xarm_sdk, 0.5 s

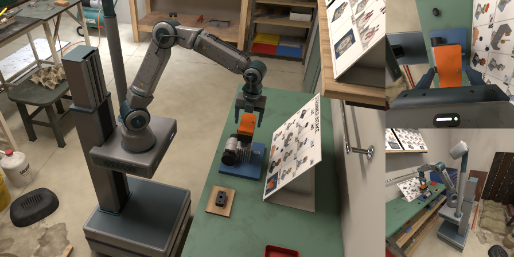R 540 40 213, 0 1 -100, 100 2 0, 78. Base. Camera 621 -967 987, -23 74 -63, 96 30 0
arm.set_servo_cartesian([539.8, 39.7, 213.1, -179.8, -0.6, 91.2])
arm.set_gripper_position(603)
base.move(0.0, 0.0, 0.0)

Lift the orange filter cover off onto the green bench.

arm.set_servo_cartesian([540.0, 39.8, 213.0, -179.9, -0.6, 91.2])
arm.set_gripper_position(410)
